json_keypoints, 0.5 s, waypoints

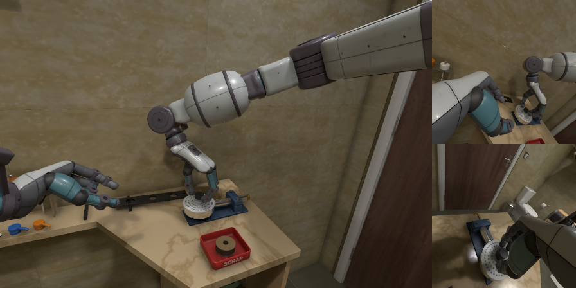R 623 -171 90, 0 0 -100, -88 -47 0, 33, tips 21 31 153, 33 84 154, 9 84 155. L 576 91 193, -13 -86 -50, -98 18 -4, 29, tips 22 -24 153, 22 -92 155, 8 -54 93. Base. Camera 98 157 476, 76 -56 -33, -57 -82 6
{"right": {"points": [623.1, -171.0, 209.9, 646.5, -159.1, 89.9, 600.1, -183.6, 90.0], "thumb": [21.1, 31.4, 152.8], "index": [33.1, 84.2, 154.4], "middle": [9.1, 84.4, 154.6]}, "left": {"points": [592.3, 193.5, 253.1, 552.1, 95.1, 192.3, 600.5, 86.3, 194.3], "thumb": [21.9, -23.6, 153.4], "index": [22.0, -92.4, 155.1], "middle": [8.4, -54.2, 92.8]}, "base": [0.0, 0.0, 0.000]}

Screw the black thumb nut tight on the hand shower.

{"right": {"points": [623.6, -170.7, 210.1, 641.6, -162.6, 90.1, 606.0, -179.9, 90.1], "thumb": [21.2, 39.7, 152.8], "index": [33.3, 75.9, 154.4], "middle": [9.1, 79.4, 154.6]}, "left": {"points": [592.5, 192.9, 253.0, 552.7, 94.4, 192.3, 600.2, 85.8, 194.3], "thumb": [22.5, -23.1, 153.4], "index": [21.9, -92.2, 155.1], "middle": [8.8, -54.5, 92.9]}, "base": [-0.9, 0.5, 0.000]}
